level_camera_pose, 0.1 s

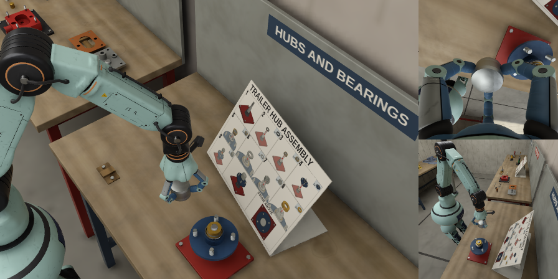R -84 1067 773, 0 100 0, 42 0 -91, 47, tips 0 -33 137, 27 15 132, -27 16 133. Base. Camera 1242, -1 75 67, 100 1 0
R479767443500600500542500409047t500500500i500500500m500500500 B500500500

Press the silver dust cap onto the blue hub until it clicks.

R489765434500600500542499409032t500523488i475487485m525485484
